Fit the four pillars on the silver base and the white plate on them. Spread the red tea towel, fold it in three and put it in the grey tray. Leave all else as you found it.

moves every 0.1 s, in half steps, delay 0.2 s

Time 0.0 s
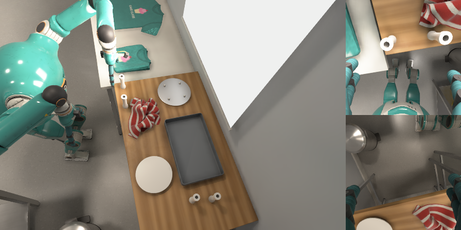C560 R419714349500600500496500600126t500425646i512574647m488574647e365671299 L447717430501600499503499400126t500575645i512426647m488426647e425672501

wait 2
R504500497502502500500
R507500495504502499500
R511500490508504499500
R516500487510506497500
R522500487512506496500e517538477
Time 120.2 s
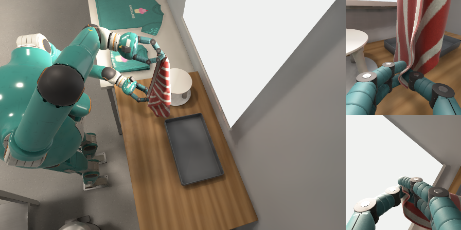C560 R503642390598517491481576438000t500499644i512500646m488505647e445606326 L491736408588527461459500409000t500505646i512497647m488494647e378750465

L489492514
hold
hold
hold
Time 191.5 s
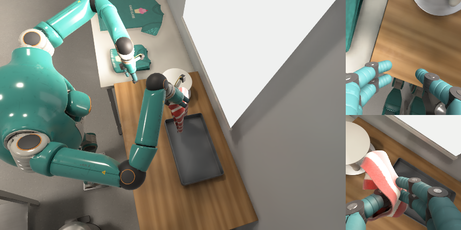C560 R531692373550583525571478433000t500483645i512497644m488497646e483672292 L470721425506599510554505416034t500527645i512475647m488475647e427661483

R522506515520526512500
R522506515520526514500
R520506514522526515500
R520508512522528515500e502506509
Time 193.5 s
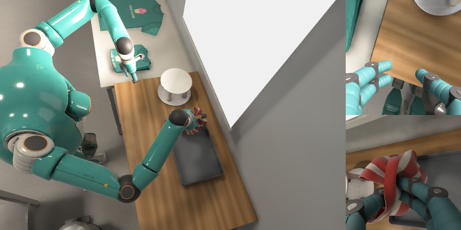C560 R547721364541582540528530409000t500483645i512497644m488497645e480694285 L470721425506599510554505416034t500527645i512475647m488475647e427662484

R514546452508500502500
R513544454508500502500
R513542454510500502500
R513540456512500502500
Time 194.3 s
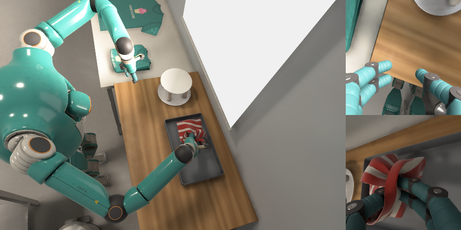C560 R552741343539576552527545415000t500483645i512497644m488497645e470706269 L470721425506599510554505416034t500527645i512475647m488475647e427662484

R512540460513500505500
R512540460512500502500
R511536464510500502500
R509534467510500502500
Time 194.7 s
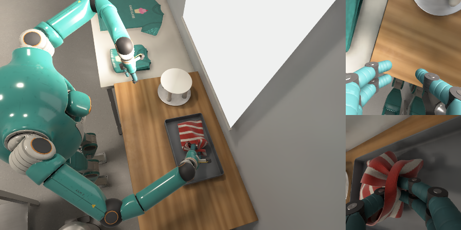C560 R554749335537573558525552419000t500483645i512497644m488497645e467710267 L470721425506599510554505416034t500527645i512475647m488475647e427662484

R508530471510500502500
R508528473508500502500
R507524475506500501500
R503518484
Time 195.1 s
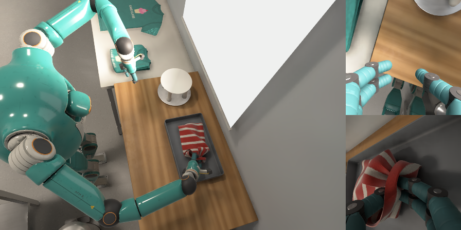C560 R556756328535569563525559423000t500483645i512497644m488497645e465714267 L470721425506599510554505416034t500527645i512475647m488475647e427662484

hold
hold
hold
hold
R500498500488500498500t500512495i500495497m500494496
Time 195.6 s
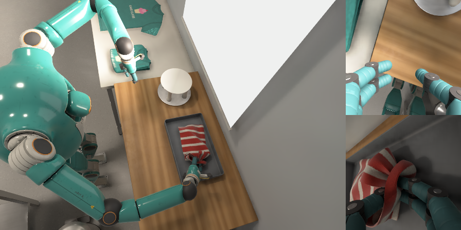C560 R556759325535568565524560424000t500483645i512497644m488497645e464716268 L470720425506599510554505416034t500527645i512475647m488475647e427662484

R500496500475500493500t500507497i500504500m500503499
R500494500469500492500t500501500i500515502m500515501
R500496500469502492500t500497500i500520502m500520501e510468492
R500496500469502492500t500495501i500519502m500519501
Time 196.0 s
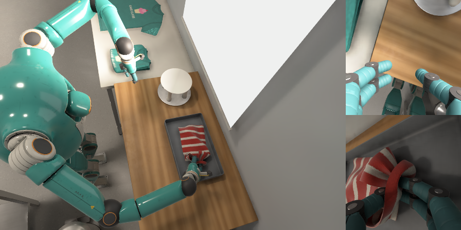C560 R556758325537574556526550417000t500484645i512500645m488500645e465714267 L470720425506599510554505416034t500527645i512475647m488475647e427662484

R501498496469500494500t500496501i500511501m500511501
R501502494469500494500i500504500m500504500
R504500491469500492500
R503500486469500492500
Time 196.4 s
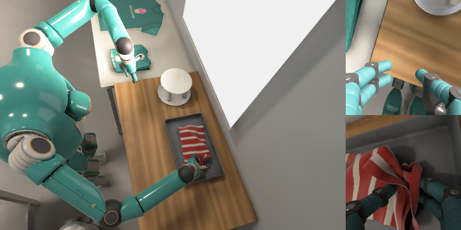C560 R557758324542583538528528408021t500481645i512519647m488518646e467708266 L470721425506599510554505416034t500527645i512475647m488475647e427661483

R503500486473500492500
R503504486477500493500
R505504487480500496500
R505502487486500497500
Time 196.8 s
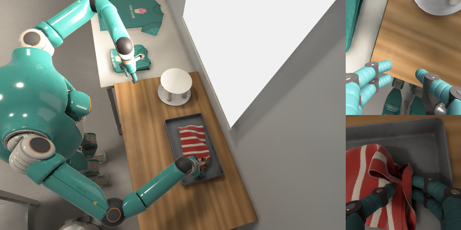C560 R558758321547586519529506405021t500480646i512518646m488518646e469705267 L470721425506599510554505416034t500527645i512475647m488475647e427661483

R502500488490502498500
R502498490
R501492494498500500500
R501482494
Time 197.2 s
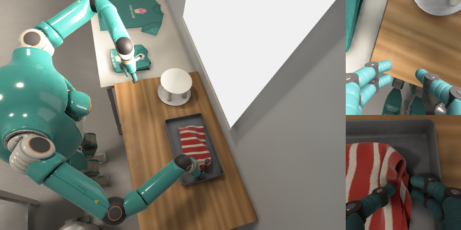C560 R558758318549587511529496404021t500480646i512518646m488518646e469704268 L470721425506599510554505416034t500527645i512475647m488475647e427661483

R501472494m500500501
R502462490504500501500
R502454488508500502500
R502448488512500502500
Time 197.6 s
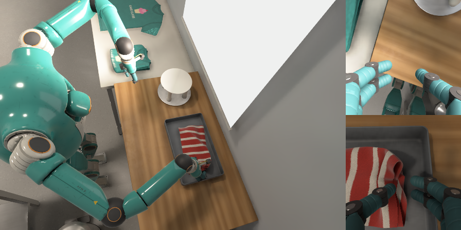C560 R559753316549587511529496404021t500480646i512518646m488518647e469701267 L470721425506599510554505416034t500527645i512475647m488475647e427661484

R502450492512498502500
R501468494508498502500
hold
R500500500
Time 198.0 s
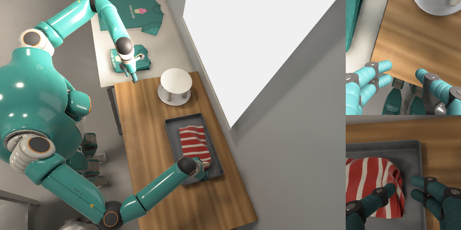C560 R559743314548586518529503404021t500480646i512518646m488518647e469698264 L470720425506599510554505416034t500527645i512475647m488475647e427661484

hold
R501500504
R501498525494500499500
R498498549488500498500e522494531
R499498565484502497500e528494544
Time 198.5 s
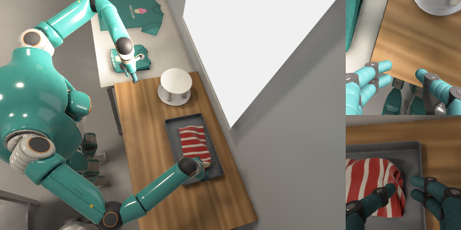C560 R559743315547586518529504405021t500480646i512518646m488518647e469698264 L470721425506599510554505416034t500527645i512475647m488475647e427661484

R500504569482502496500e530500553
R506518560486500497500
R512532541490500498500
R516534522493500496500
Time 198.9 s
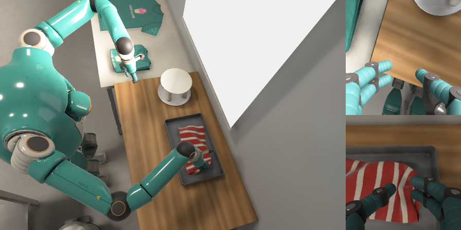C560 R559743327549586509529493405021t500480646i512518646m488518647e475697273 L470720425506599510554505416034t500527645i512475647m488475647e427662484

R517534508495500497500
R518532493
R519526486
R519520479
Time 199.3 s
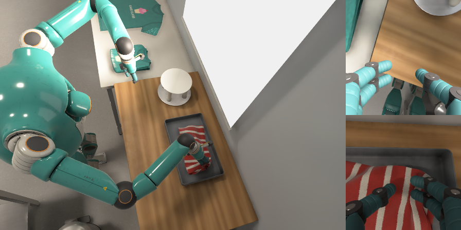C560 R563751333551586503529487405021t500480646i512518646m488518647e477701282 L470720425506599510554505416034t500527645i512475647m488475647e427662484

R518516481500500500500
R518514481
R518514483
R517512485
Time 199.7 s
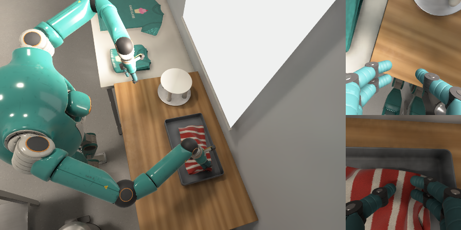C560 R567755328551586503529487405021t500480646i512518646m488518647e477702283 L470720425506599510554505416034t500527645i512475647m488475647e427662484

R517510487
R515508489
R513508488
R513504488
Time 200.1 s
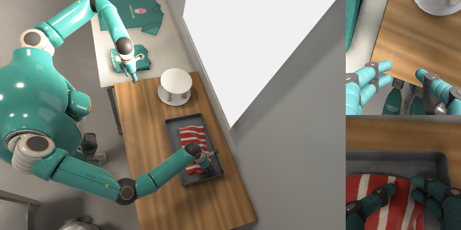C560 R570757325551586503529487405021t500480646i512518646m488518647e478702284 L470721425506599510554505416034t500527645i512475647m488475647e427662484

R512500490
R506484491
R498466491
R487454485506500501500
